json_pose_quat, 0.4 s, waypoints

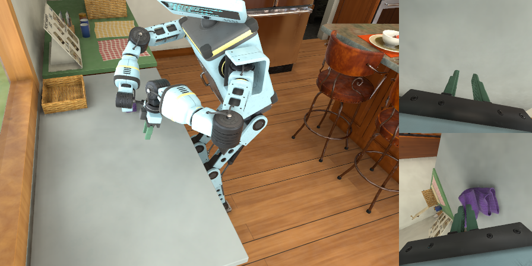R 474 -114 855, -15 -82 -55, 9 54 -84, 6. L 453 266 940, 26 -1 -97, 3 100 0, 30. Base. Camera 596 1180 1741, -28 -70 -65, -94 33 5
{"right": {"position": [0.474, -0.114, 0.855], "rotation": [0.048, -0.075, -0.876, 0.473], "gripper": 0.006}, "left": {"position": [0.453, 0.266, 0.940], "rotation": [0.129, 0.014, 0.992, -0.002], "gripper": 0.030}, "base": [0.000, 0.000, 0.000]}

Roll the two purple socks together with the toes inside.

{"right": {"position": [0.474, -0.104, 0.851], "rotation": [0.043, -0.070, -0.876, 0.475], "gripper": 0.005}}
